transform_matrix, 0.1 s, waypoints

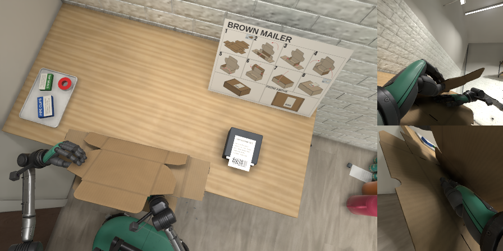R 456 57 808, 19 24 -95, 58 75 31, 30, tips 56 104 75, 27 143 97, 5 154 101, -18 145 98, -40 123 85. L 414 265 963, 2 -100 -6, -72 3 -69, 0, tips 14 -38 124, 20 -52 124, 4 -53 125, -13 -54 123, -27 -52 109. Base. Camera 471 -118 1874, 23 10 -97, 41 -91 0
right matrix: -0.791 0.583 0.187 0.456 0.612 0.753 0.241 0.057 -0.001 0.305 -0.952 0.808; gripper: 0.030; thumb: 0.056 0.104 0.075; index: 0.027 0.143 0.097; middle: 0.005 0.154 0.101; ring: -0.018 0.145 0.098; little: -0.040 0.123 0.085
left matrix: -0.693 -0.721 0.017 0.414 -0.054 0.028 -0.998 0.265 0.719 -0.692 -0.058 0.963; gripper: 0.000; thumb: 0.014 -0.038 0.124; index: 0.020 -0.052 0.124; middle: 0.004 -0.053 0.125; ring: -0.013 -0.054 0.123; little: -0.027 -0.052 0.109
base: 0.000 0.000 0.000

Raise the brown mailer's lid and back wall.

right matrix: -0.790 0.596 0.146 0.455 0.613 0.764 0.202 0.053 0.009 0.249 -0.969 0.797; gripper: 0.016; index: 0.025 0.141 0.100; middle: 0.003 0.144 0.111; ring: -0.018 0.139 0.104
left matrix: -0.641 -0.767 0.010 0.422 -0.043 0.024 -0.999 0.266 0.766 -0.641 -0.048 0.968; thumb: 0.019 -0.056 0.118; index: 0.020 -0.049 0.123; middle: 0.004 -0.049 0.123; ring: -0.011 -0.045 0.119; little: -0.028 -0.051 0.109
base: 0.000 0.000 -0.001
